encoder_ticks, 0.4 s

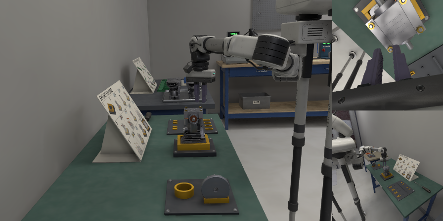R joints -69 102 76 132 72 92 51, 584 4 1032, 1 0 -100, 90 -44 1, 17. Torso joints 667. Base. Camera 666 1247 1290, 5 -97 -23, -100 -4 -4
1264,3214,2915,3547,2868,3091,2632,17,667,0,0,2048

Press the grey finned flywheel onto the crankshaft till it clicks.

1120,3236,2926,3531,2859,3075,2384,74,667,0,0,2048
